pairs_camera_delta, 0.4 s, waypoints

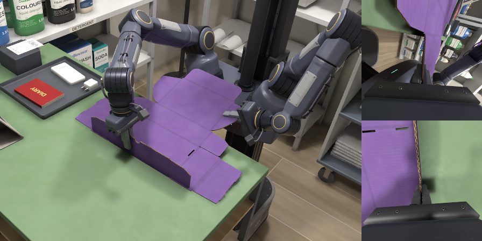R -159 71 1229, 5 81 58, -59 49 -64, 3. L 159 -16 1360, -70 -12 71, -40 -76 -51, 3. Base. Camera 881, 8 -77 -63

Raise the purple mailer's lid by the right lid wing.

R: position x=+1 y=+5 z=+4 rotation rx=+0.2 ry=-0.3 rz=-0.2 grip=-3 | L: position x=-34 y=-2 z=-66 rotation rx=-4.2 ry=-2.5 rz=+2.5 grip=-2 | base forward=+0 left=+0 turn_left=+0.0
